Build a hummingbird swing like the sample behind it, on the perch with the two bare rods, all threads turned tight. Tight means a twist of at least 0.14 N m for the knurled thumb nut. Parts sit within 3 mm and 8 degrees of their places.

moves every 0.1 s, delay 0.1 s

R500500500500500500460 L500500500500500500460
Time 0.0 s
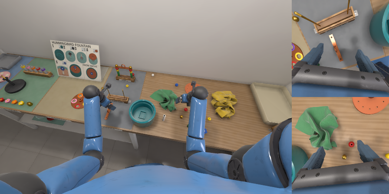C555 R568679364496593536600503502094e558651268 L441679360510595529574512434094e445649268

R502500495502497501460 L495500499502498499460
R504500488504492501460 L487500497505495496460
R506501481506488502500 L479501494507493494500
R508501475507486502460 L473501492509491493461
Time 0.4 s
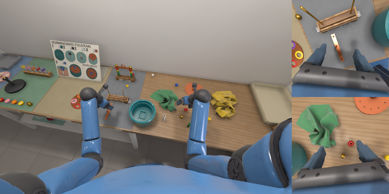C555 R570679359490591541599505513076e558652261 L435679358513593535579512439064e443650263

R509501473508485502464 L471502491510490493500
R509502474508485503500 L470501492510490493500
R509502475507485503500 L470501493510489493500
R508502475507485502500 L471502493510489493500
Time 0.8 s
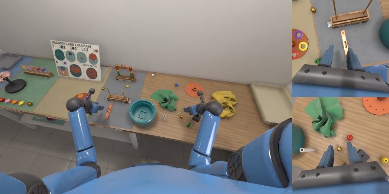C555 R574680348476585547593506536040e555653251 L422680355516584551588511455040e443652254

R508502475508485502500 L471502493510490493500
R508502474508485503500 L469501493510490492500
R508502474507484502500 L469501492510490492500
R509502473507484502500 L469502491509490493500
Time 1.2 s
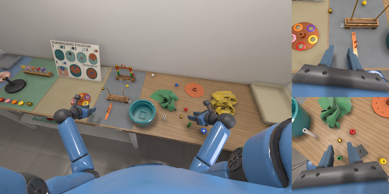C555 R578681336462578550582503557040e551653246 L409681352517573566595505470040e443652248

R508502475507486502500 L473502492508490494500
R507502479506488502500 L478501495507492495500
R504501487503492501500 L487500497505495497500
R502500495501496501500 L495500499502498499500
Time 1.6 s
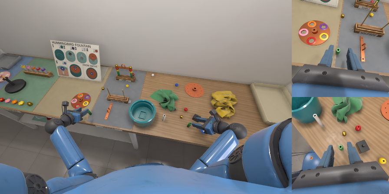C555 R580681327451572549571500571040e549653247 L399681349514565575598500482040e444653246

R500500499500499500500
hold
hold
R498505502 L501505503
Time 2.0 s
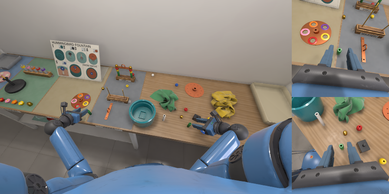C555 R580681327450572549570500571040e549653247 L399681349514564575598500482040e444653246

R495513505 L502512507
R492520507 L503519511
R490524509 L504523514
R491523508 L503522513
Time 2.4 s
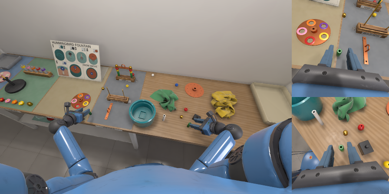C555 R577689330450572549570500572040e549652246 L400689354514564575598500482040e442652248

R495518505 L501518509
R497514503 L501515505
R498513502 L501513503
R498510501 L501509502
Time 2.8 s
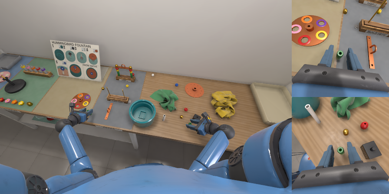C555 R575697331450572549570500572040e549652245 L401696357514564575598500482040e441652249

L500504501
hold
R500499500500500500460 L500500499500500500460
hold
hold
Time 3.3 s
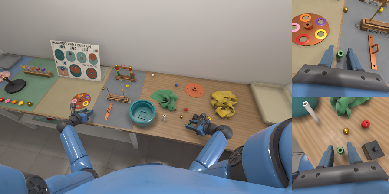C555 R575698332450572549570500572040e549652245 L401698357514564575598500482040e441652249

R501500500
hold
hold
hold
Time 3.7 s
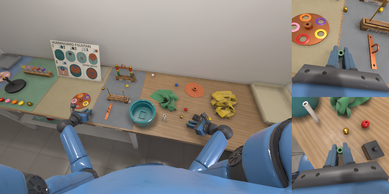C555 R575698332450572549570500572017e549652245 L401698357514564575598500482017e441652250

hold
R500489500 L500490500
R500478500 L500479501
R498468501 L500470501
R494462503 L502463501
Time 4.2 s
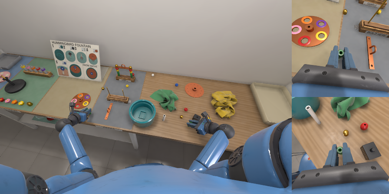C555 R575691332451572549570500571017e549652245 L401691357514565575598500482017e441652249

R483465508500498500500 L508462505500501500500
R470472513500497501500 L515463510500502499500
R461480517500497501500 L523466515500504499500
R457487519500496500500 L530469519500505500500
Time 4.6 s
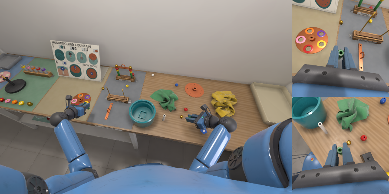C555 R565677336449572547568500573017e550652245 L405675360515564575598500480017e441652252

R455489520500496500500 L532470521500505500500
R455489521501497501500 L532470520501505500500
R454488521501497501500 L531471519501505500500
R455488520500496501500 L528474517500504500500
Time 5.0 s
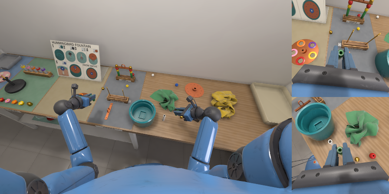C555 R546672345447572544564500577017e554653247 L419662369520564574596500473017e440651259

R455489520500496501500 L522479513500503499500
R454489520500496500500 L515486509500502499500
R454489520500496500500 L507493505
R454489520500497501500 L502498501500501500500
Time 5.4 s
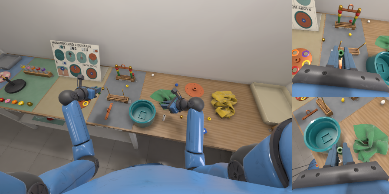C555 R525667354445573541559500580017e555653257 L428654374524564573595500469017e439650263

R455489520501497501500
R455489520501496500500
R455489520500496500500
R455488521500496500500
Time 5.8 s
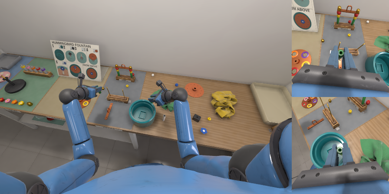C555 R505662363442572538555500584017e552651270 L428654374524564573595500469017e439650264

R455488521500497500500
R455489520500497501500
R457489519500497501500
R460489518500497500500
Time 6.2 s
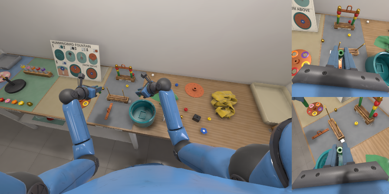C555 R485658372440572535551501586017e544646284 L428654374524564573595500469017e439650264

R468491514500497500500
R478494509
R490497504501499500500
R498499501
